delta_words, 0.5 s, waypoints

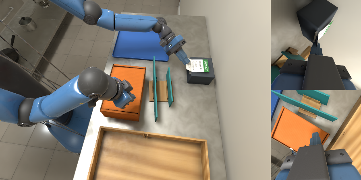R -37 509 234, 36 91 22, 52 0 -85, 0. L 227 566 450, 58 39 -71, 50 -86 -6, 0. Base. Camera 1511, -3 88 47, 100 4 0

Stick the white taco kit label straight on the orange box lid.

R right 0 open 1 L left 70 up 57 near 29 tipaway 0 close 1 B500500500
